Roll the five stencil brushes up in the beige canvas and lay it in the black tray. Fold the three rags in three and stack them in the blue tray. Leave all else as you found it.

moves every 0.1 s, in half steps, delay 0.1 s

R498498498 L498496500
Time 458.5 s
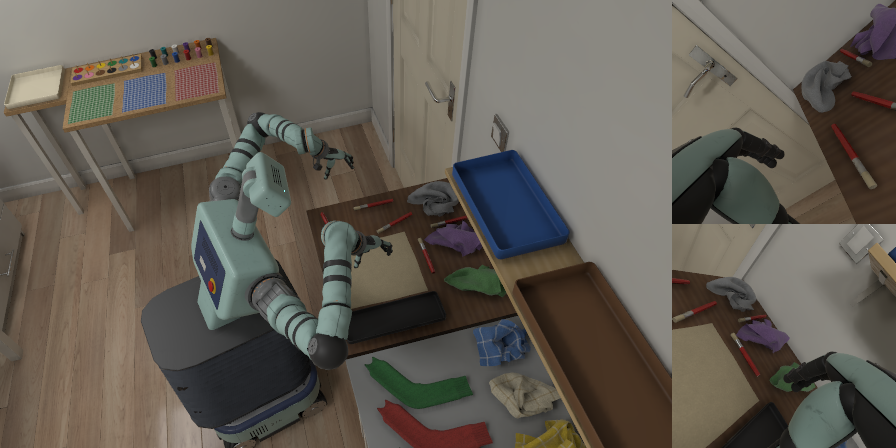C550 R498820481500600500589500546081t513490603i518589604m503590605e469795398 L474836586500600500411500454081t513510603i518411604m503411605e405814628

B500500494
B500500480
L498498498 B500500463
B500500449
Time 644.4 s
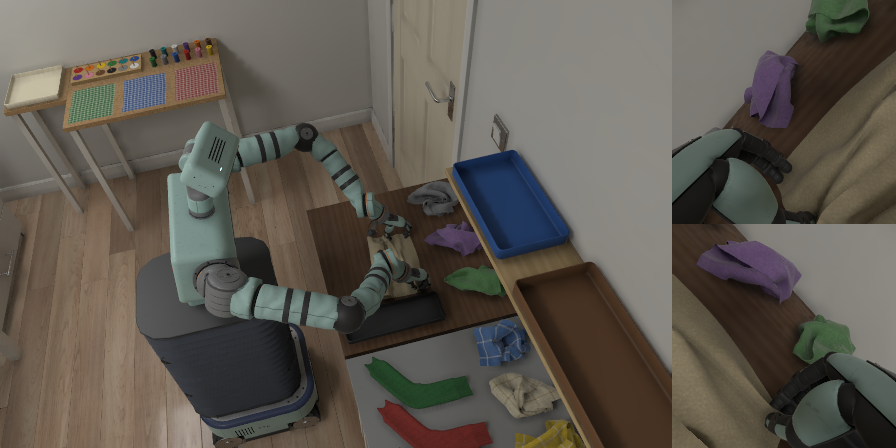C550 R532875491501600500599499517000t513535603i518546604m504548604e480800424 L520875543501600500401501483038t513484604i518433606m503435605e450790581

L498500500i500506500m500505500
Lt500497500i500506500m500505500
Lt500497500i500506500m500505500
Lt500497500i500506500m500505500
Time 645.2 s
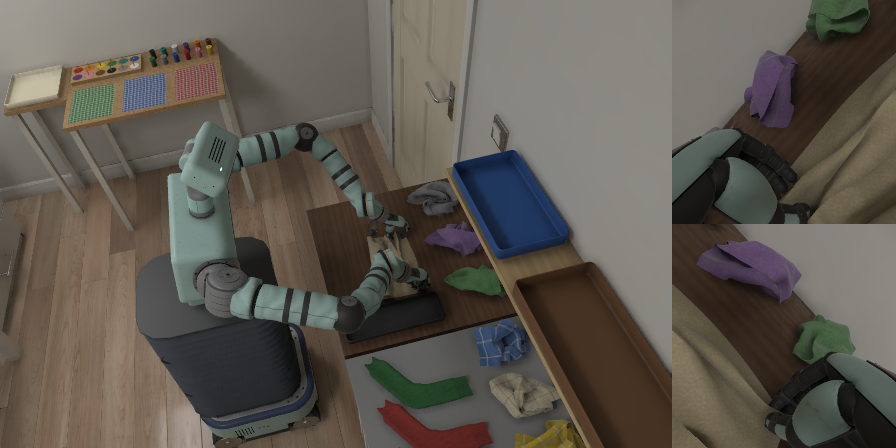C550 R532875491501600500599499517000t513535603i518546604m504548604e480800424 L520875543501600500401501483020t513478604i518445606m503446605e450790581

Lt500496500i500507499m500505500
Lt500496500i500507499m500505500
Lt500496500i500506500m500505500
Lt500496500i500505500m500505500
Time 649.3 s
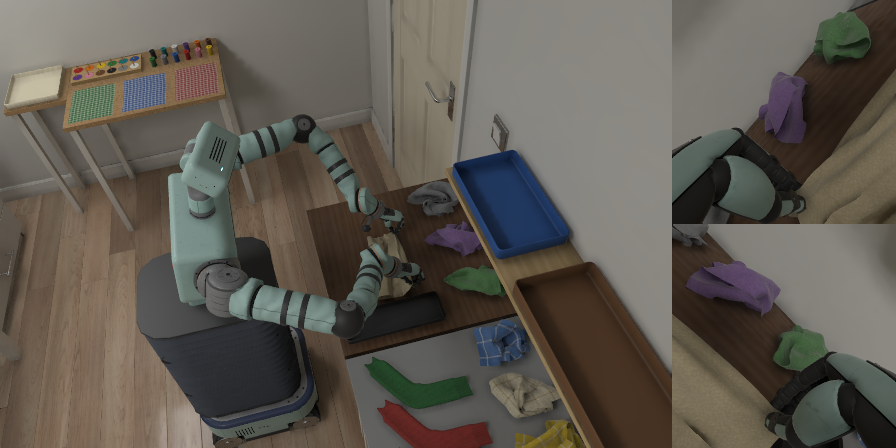C550 R527864489510599502599489513000t513535603i518546604m504548604e479795418 L518865542510599501401510488000t512469605i518461604m504461606e447784586

R474478498499502494500 L478480497501502492500
R474484498501504492500 L478484499501502492500
R472488498501502492500e500498498 L476488499501502492500
R472494498501500490500e499502496 L476494499501502492500
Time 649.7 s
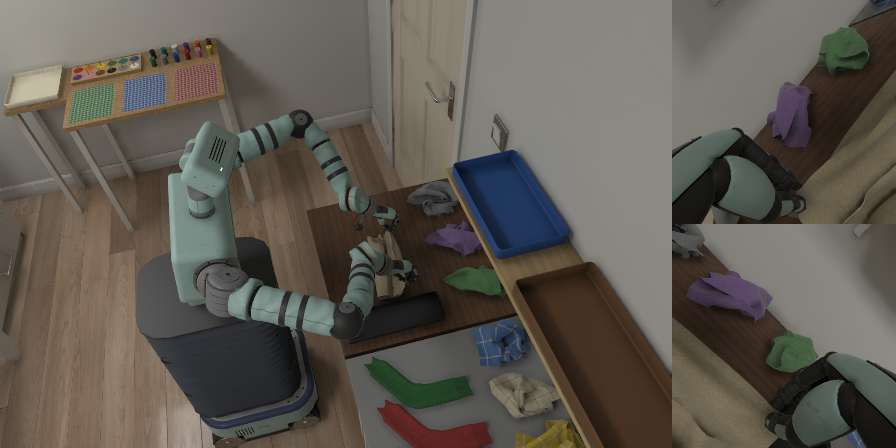C550 R521860489516599502598484511000t513535603i518546604m504548604e479794416 L514862541517599502402517489000t512469605i518461604m504461606e445783590

R472498496501500490500e498508498 L476498497501502490500
R470498496501502490500 L474498496501500490500
R468498495502500488500 L474498498501500490500e495510507
R468500497500500488500 L474498498502500488500e495510507
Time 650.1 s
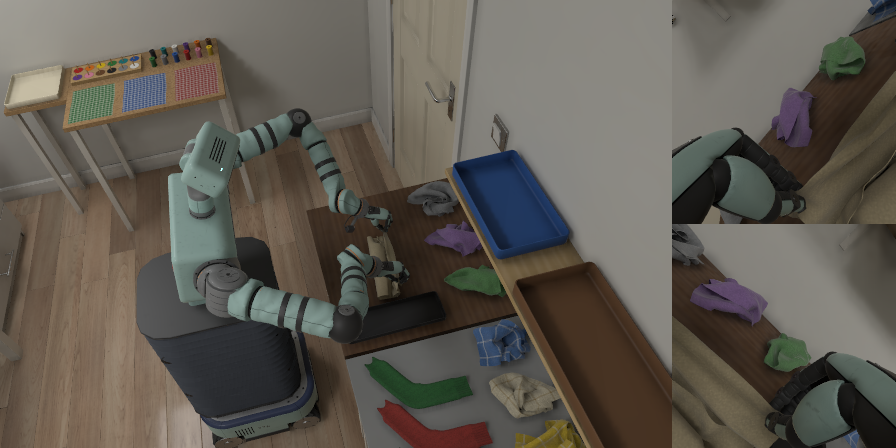C550 R515860488524597503597476510000t513535603i518546604m504548604e478796414 L509861541524597503403524490000t512469605i518461604m504461606e443785592

R468500497499500490500 L474498496502500488500
R470502496501500490500 L476500497502500488500
R474500496502500488500 L476498497500500488500
R476502499501500490500 L478500499499500490500
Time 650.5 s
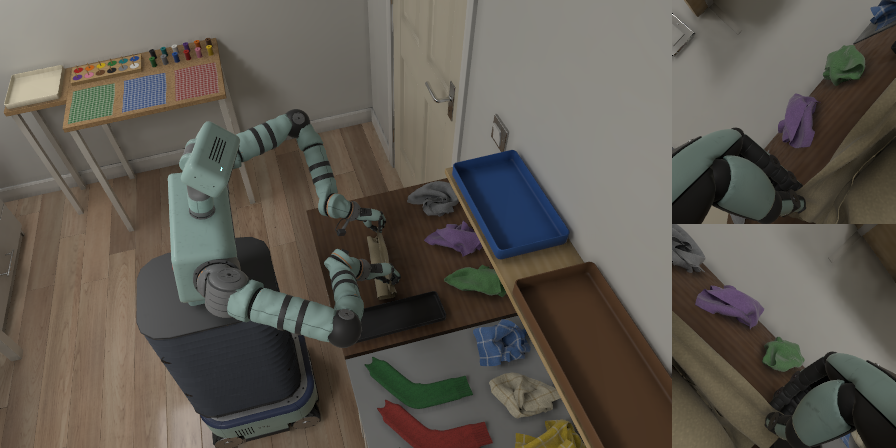C550 R510860488531595503594469510000t513535603i518546604m504548604e477799414 L505861540531595504406532490000t512469605i518461604m504461606e442787594

R476502499501500490500 L480502499501500492500
R476504499501500490500 L480502497501500490500
R478508497499500490500 L480504497501500490500
R480512497499500490500e497520508 L482508497501500492500e500518498
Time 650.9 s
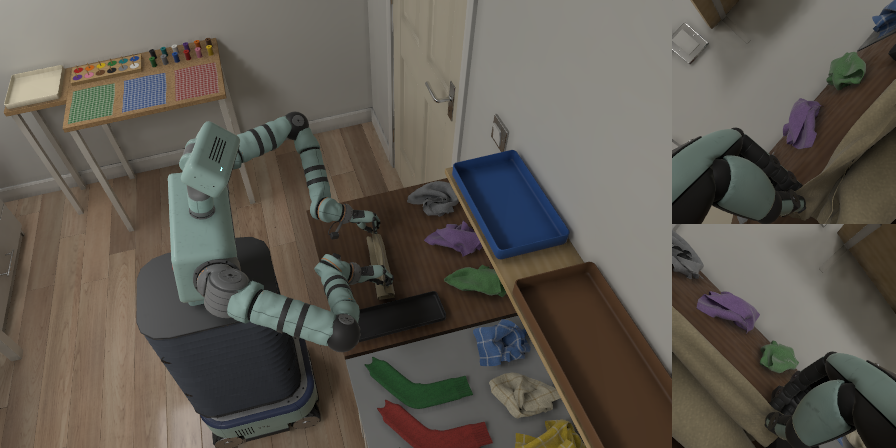C550 R505862487539592504591461510000t513535603i518546604m504548604e476805413 L500862540539592504409540490000t512469605i518461604m504461606e440793596

R480514497501500492500 L482510497501500492500e501518496
R480514497501500492500 L484512498501500490500
R482516499501500490500 L484512498501500490500
R484516500501500490500 L484514500501500490500
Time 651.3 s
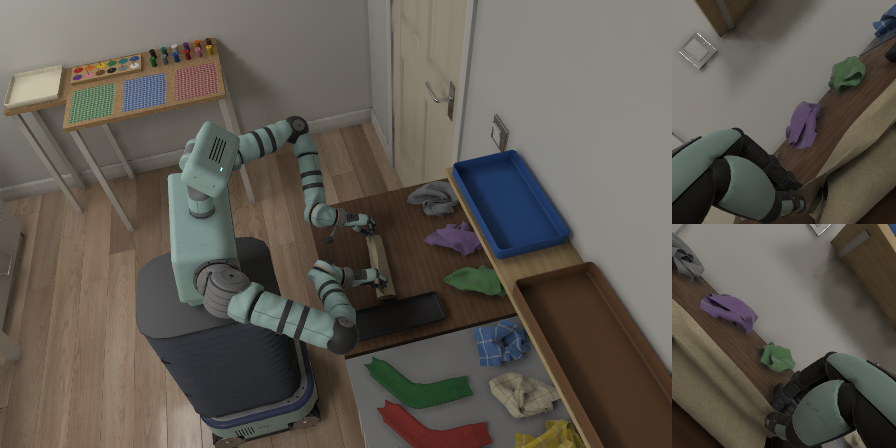C550 R502865487544589505589455510000t513535603i518546604m504548604e475809414 L498865540545589505411545491000t512469605i518461604m504461606e440796596

R484516498501500492500 L486512500501500492500
R490510499e490522499 L492506499501500494500
R496502499500500498500e494512499
hold
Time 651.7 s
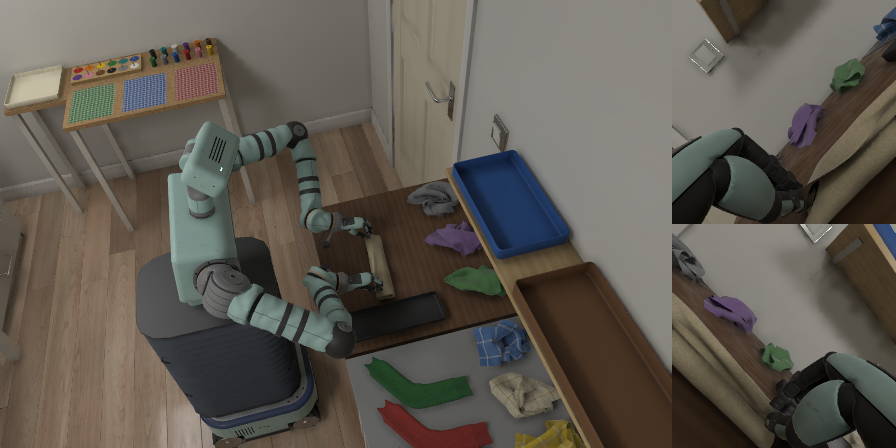C550 R499868487549587505586450509000t513535603i518546604m504548604e473815414 L495867540550587505414550491000t512469605i518461605m504461606e439801596

L498498500
Lt504471486
R496496499500500502500t500498500i500502500m500504501 L496496499499500504500t503481491i499508495m500502497
R494496499499500506500t500488502i500511502m500511502 L494496499499500506500t501500498i500490501m499488500
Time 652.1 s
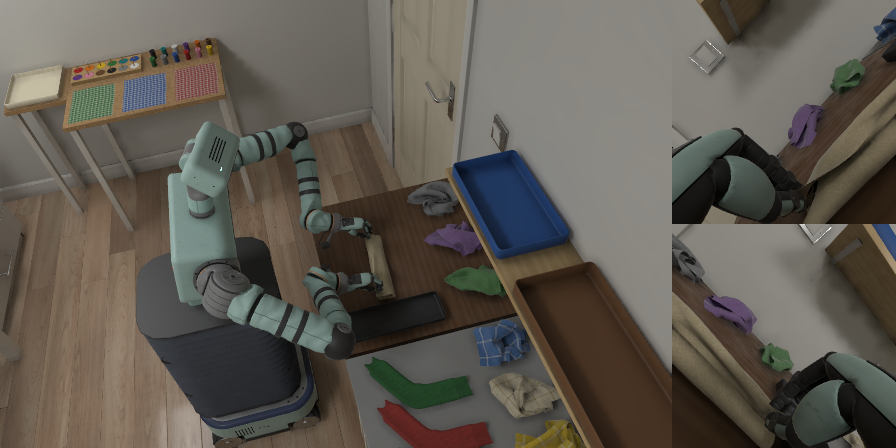C550 R499868487549587505586451510000t513535603i518547604m504548604e473815414 L495868539549587505413549491000t512469605i519461605m504460606e439801596

R494496499499500506500t500481502i500516502m500515502 L494496499499500506500t500514499i501476502m499479500
R494496501499502506500t500482502i500514501m500512501 L494496499499500506500t500519500i497479501m500481500
R494496501499502508500 L494496499499500506500i498483500m500485500
R494496499499500508500 L492498501499500508500t500508500i498493499m500493500
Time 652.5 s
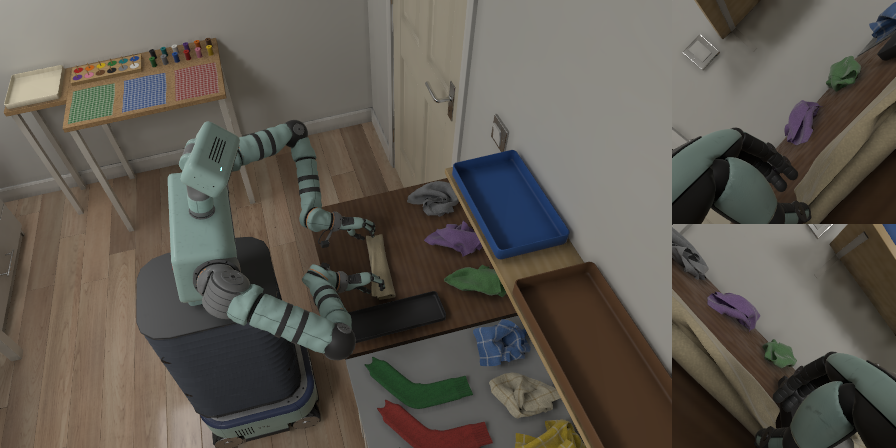C550 R498868487544590504589456509033t513517605i518562605m504563606e473815414 L494867539545589505411545491031t513483604i518439606m503439605e439799597

R494496499499500506500 L492498499499500508500t500502500
R492494499499500506500 L494494499499500506500e505484497
R492490499499498510500 L492488499499500510500
R492484499500498512500 L490484497498498512500
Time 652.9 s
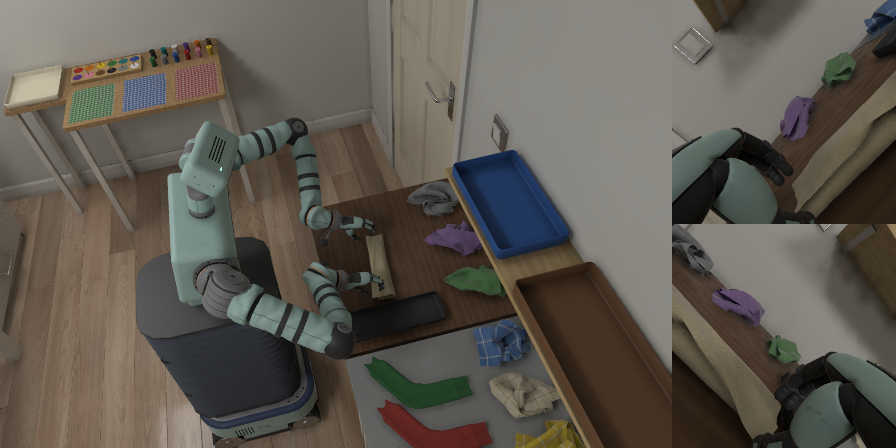C550 R497868486540592504591460510036t513515605i518563605m504564606e473814413 L493867539540591504409540490037t513485604i517436605m503436605e439797597

R494478497498498514500 L490480497500498514500
R496476497498498514500 L492476497498498514500
R498478502504496513500e509468493 L493478495492498511500
R499480506508496513500 L496482489488500510500
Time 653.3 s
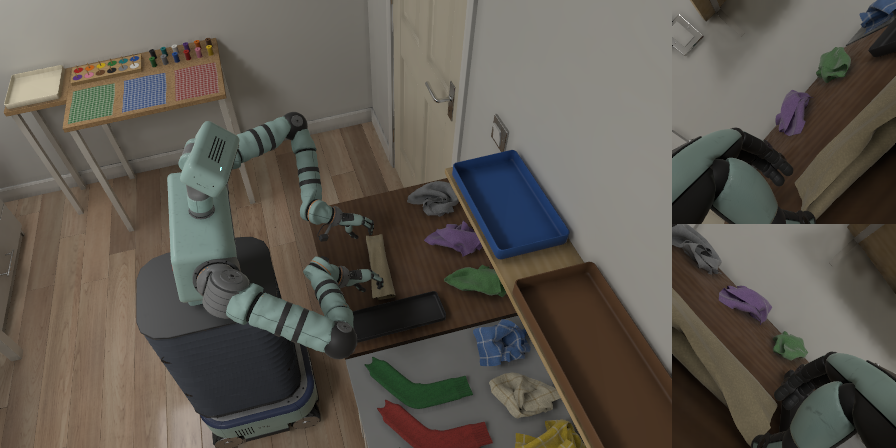C550 R496864486530595504594469512036t513515605i518563605m504564606e474809412 L491863538531595502406531488037t513485604i517436605m503436605e440792597

R503482510510496514500 L498484484488502510500
R504482513510496514500 L499484478488502510500
R504486515510494514500 L499488478486502510500e505484493
R506488515510494514500 L501490478486500510500
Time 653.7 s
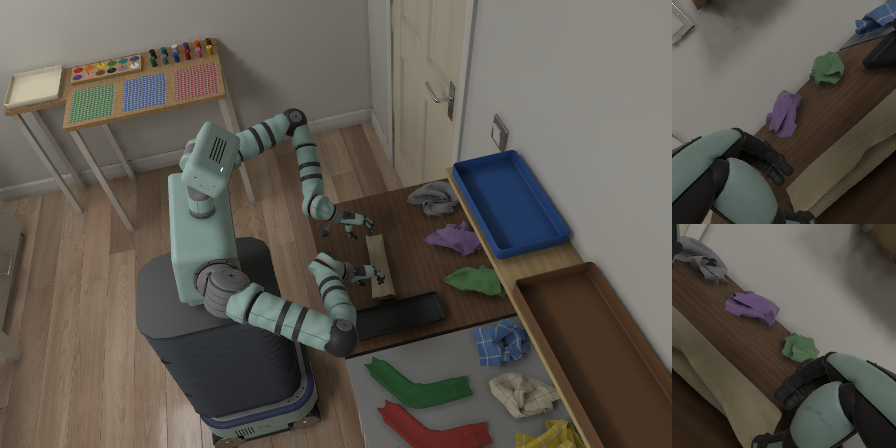C550 R496861489519597513597480513036t513515605i518563605m504564606e475802409 L491861534522597492403521487037t513485604i517436605m503436605e440787597

R506492515510498518500 L503494482486500514500
R506496515509500520500 L504496484485500518500
R508498515507500521500 L508496487485500518500
R508498513507500521500 L510496487485500518500
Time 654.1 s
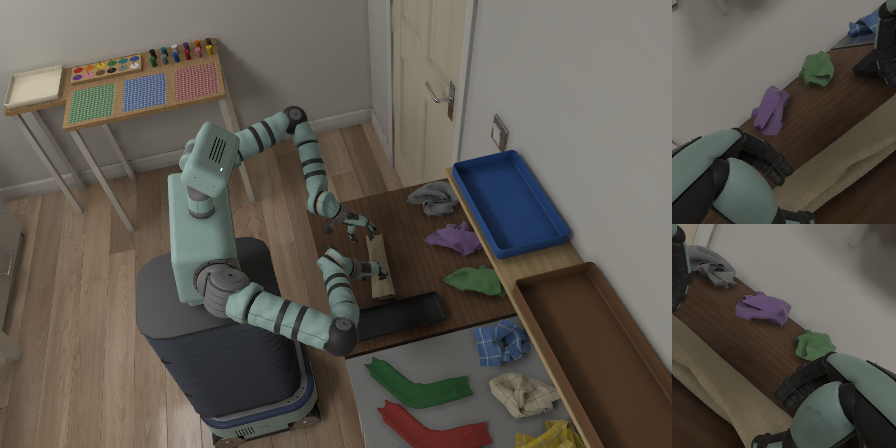C550 R498860493504598520599493513036t513515605i518563605m504564606e476799409 L492860530510598482401507485037t513485604i517436605m503436605e441785596

R508498513509500522500 L512498488487500518500
R508498513509500522500 L512498488488500516500
R510498514507500521500 L514498490486500516500
R510498516507500519500 L515498492485500518500
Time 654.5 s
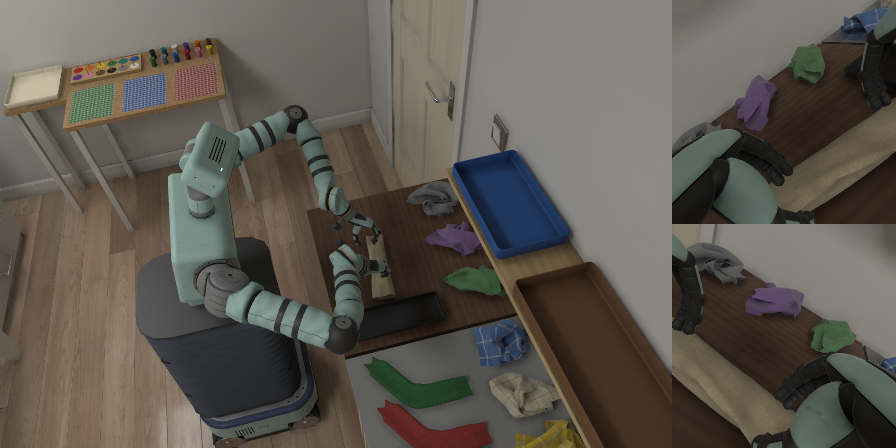C550 R499861496490596525599507513036t513515605i518563605m504564606e476798409 L494860527498596473401494485037t513485604i517436605m503436605e441783595

R510498516509500520500 L517500492487500518500
R510500514507500519500e504492511 L517500492488500516500e511492481
R507498509504500513500 L511498496491500509500e508494487
hold
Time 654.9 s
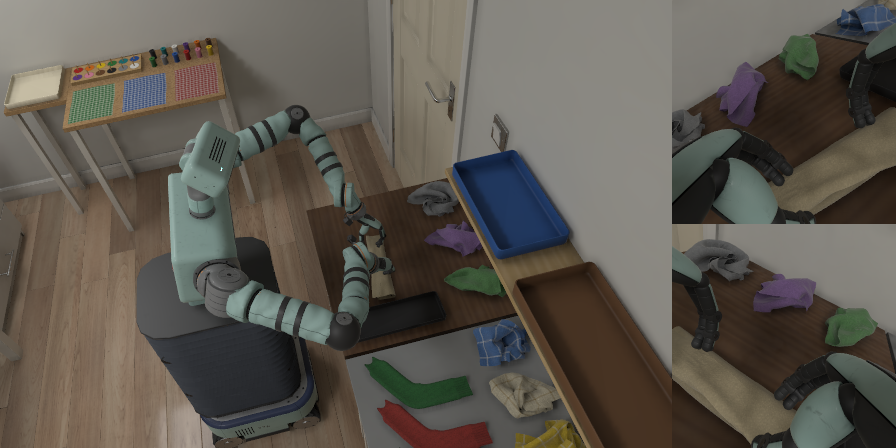C550 R502861499476592531597521514036t513515605i518563605m504564606e477796411 L498861525486592463403479486037t513485604i517436605m503436605e443781592

L498498502500500500500
hold
hold
R494504499 L500508500
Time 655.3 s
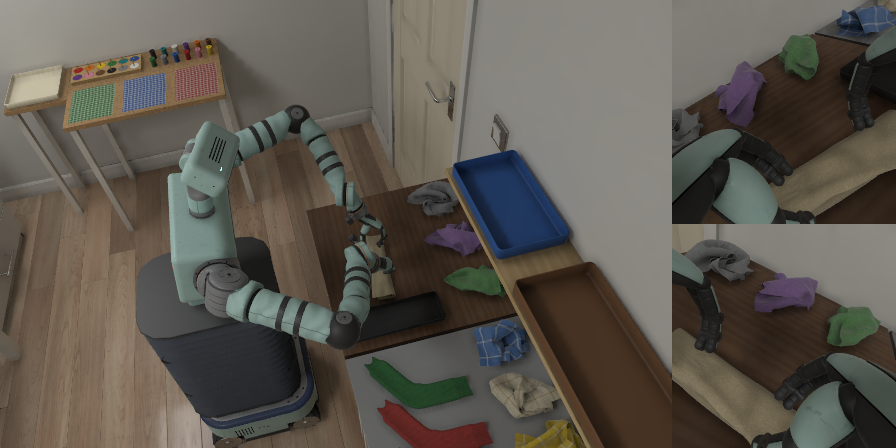C550 R502861499476592531597521514036t513515605i518563605m504564606e477796411 L498861525486592463403479486037t513485604i517436605m503436605e443781592

R490508499500500502500 L502516500500500502500
R490508499499500504500 L502518500499500504500
R492506499 L502514500
R492506499500500502500 L500508500500500502500
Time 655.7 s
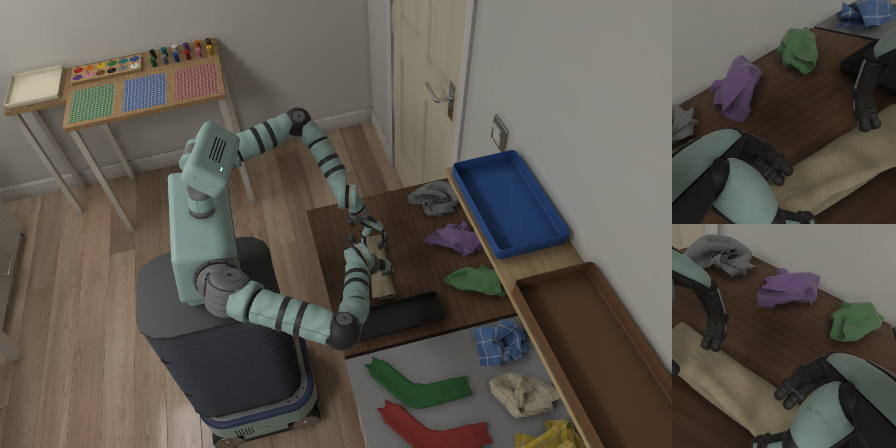C550 R500863499474592531596523514036t513515605i518563605m504564606e477797411 L499865525484591463404477486037t513485604i517436605m503436605e444784591

R494506499499500504500 L498504500
R494506499 L494500499500500502500
R494506499 L490496499
R496504499 L486494498
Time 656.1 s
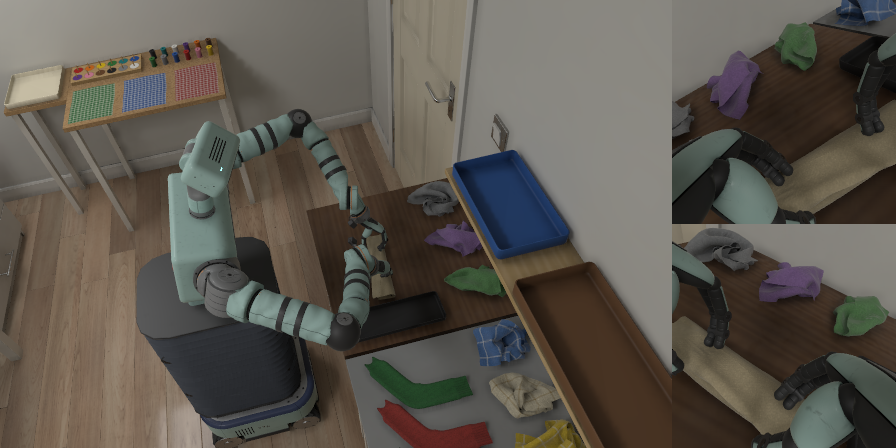C550 R499865499472591530596525514036t513515605i518563605m504564606e477798411 L499866525482591463404476486037t513485604i517436605m503436605e444784591

R496502499 L484494498
R494500499 L484496500
R492498499 L484498498
R490498499 L484500498
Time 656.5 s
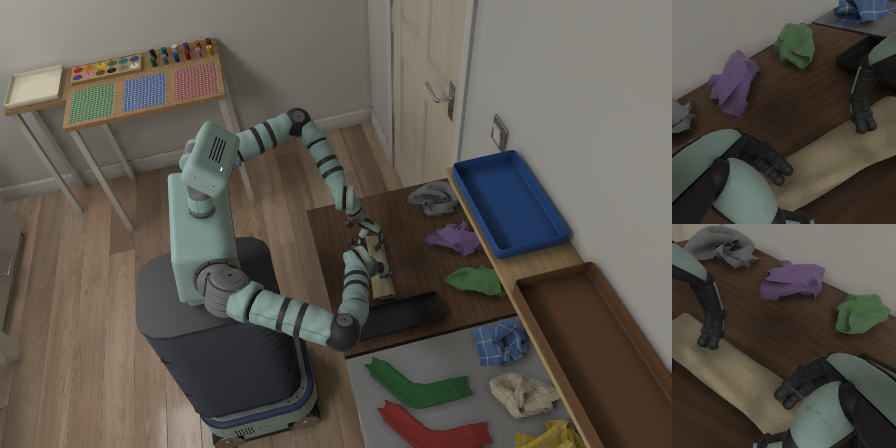C550 R499866499472591530596525514036t513515605i518563605m504564606e477799411 L496865525483591463404476486037t513485604i517436605m503436605e444784592

R490500499 L484502498
R488500498 L484502498
R484502498 L484502498
R484504498 L484504498
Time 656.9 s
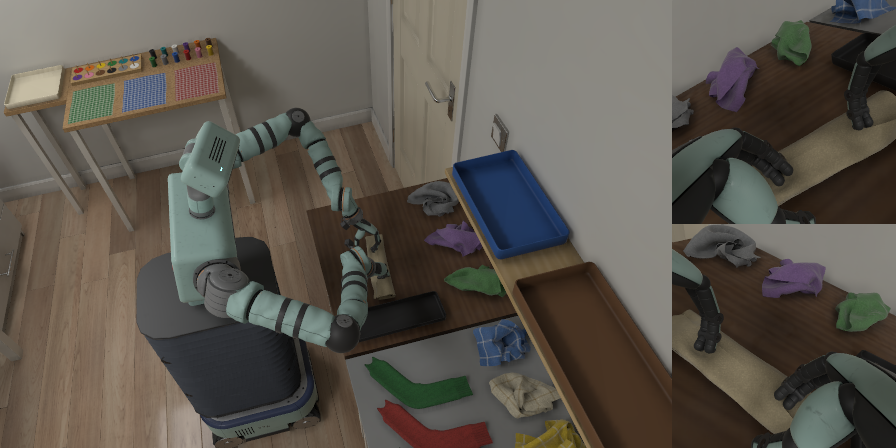C550 R497866499472591530596524514036t513515605i518563605m504564606e476799411 L493866524482591463404476486037t513485604i517436605m503436605e443785593

R484506498 L486506498
R484508498 L484508498
R484508498 L484508498
R484508498 L484508498
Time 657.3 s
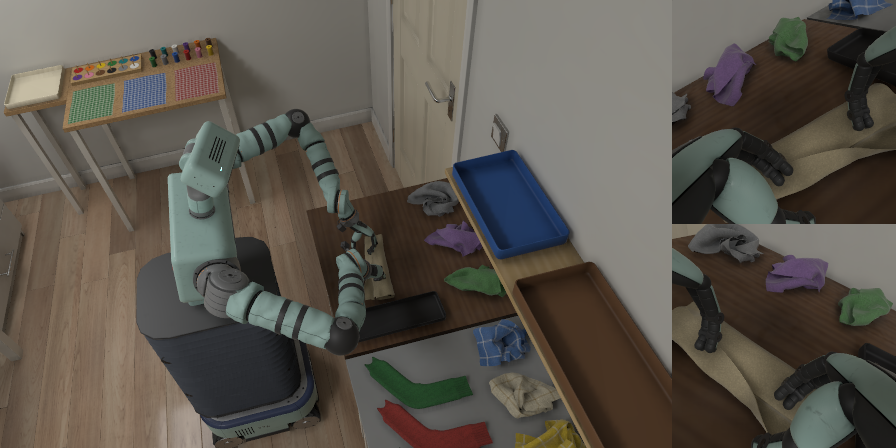C550 R493868498472591530596524514036t513515605i518563605m504564606e476801410 L490868524482591463404476486037t513485604i517436605m503436605e442786594

R484510498 L486508498
R486510498 L486510498
R488510498m499502500 L488510498
R490512499 L490510499
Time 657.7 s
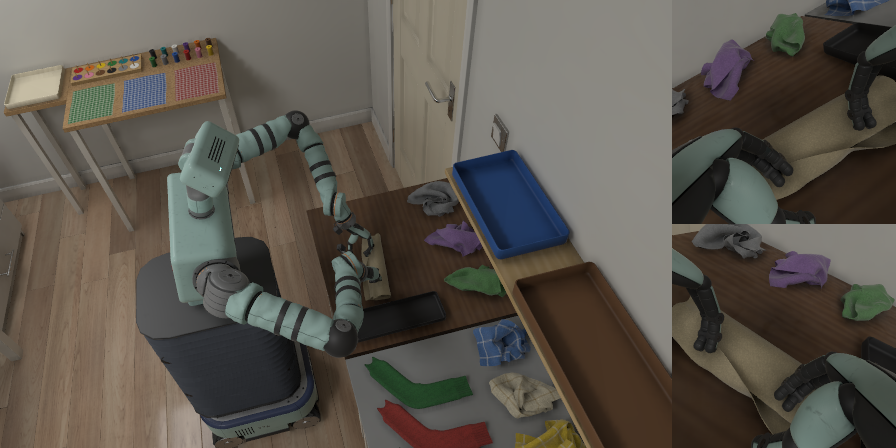C550 R491870498473591530596524514035t513515605i518563605m504561605e475803410 L487871523483591463404476486036t513485604i517436605m503438605e442789594

R490510499m499505501 L490510499
R490510499 L488510498m500496501
R488510498i500501500m499507502 L488508498
R486510498m498508503 L488508498m500495501
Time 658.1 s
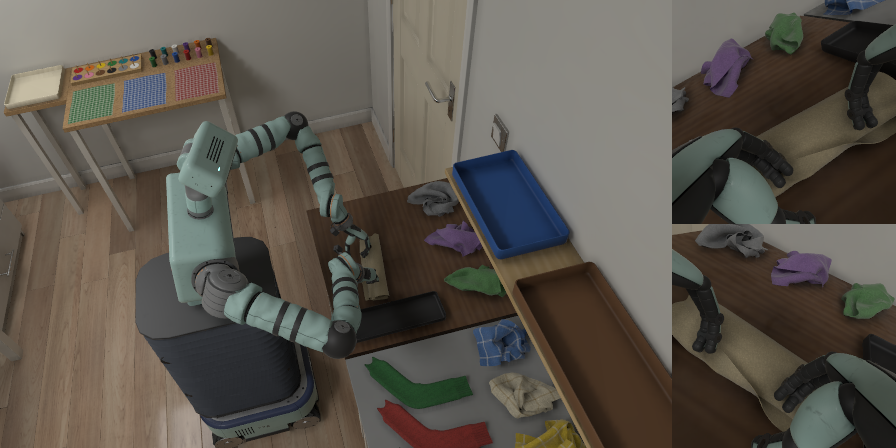C550 R488871498474591531596523514034t513515605i518563605m504559603e475804409 L485871523484591463404477486035t513485604i517436605m504439604e441790595

R486510496m498509503 L486508496m499494501
R488504498 L488500496m500498500
R486498498m499504501 L486496498
R486496498 L484494498m500500501
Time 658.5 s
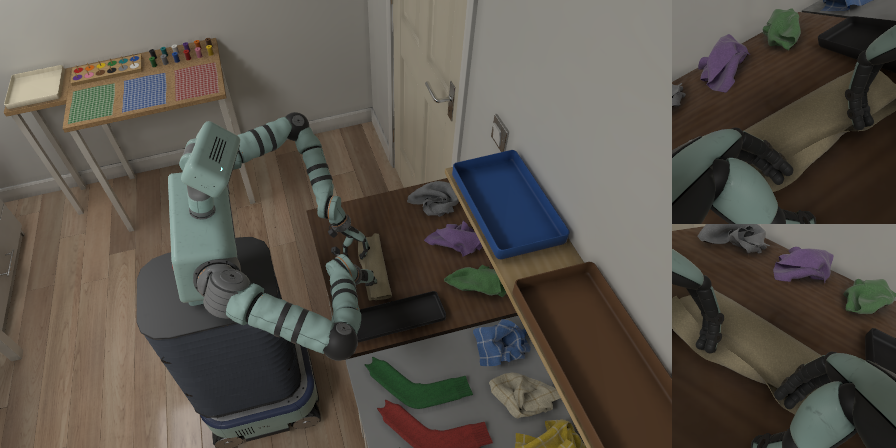C550 R486872497473591530596524514038t513515605i518564605m503567606e474805409 L482873523483591463404476486037t513485604i517436605m504435605e441791596

R488494498 L488490498m499501501e502490498
R490490499m500499500 L492486499
R492484499 L492484499
R492478499m501496499 L492480499m500501499
